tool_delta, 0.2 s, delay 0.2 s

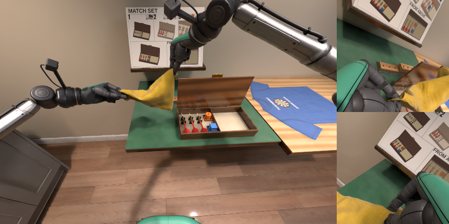R 17 194 416, -23 97 0, -34 -8 94, 0, tips 13 39 125, 17 51 125, 6 45 63, -10 43 56, -22 42 51. L -166 274 373, 96 24 -12, -7 -18 -98, 0, tips 13 -42 124, 16 -54 126, 7 -45 63, -10 -43 56, -22 -42 51. Base. Head 0 39. Camera 512, 0 69 72, 100 0 0

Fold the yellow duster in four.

R475495559495516511500t505525489i505478489m500499501r500500500l501499501 L565495492520455497501t504478491i505523489m500500500r500500500l501500501 B500500500
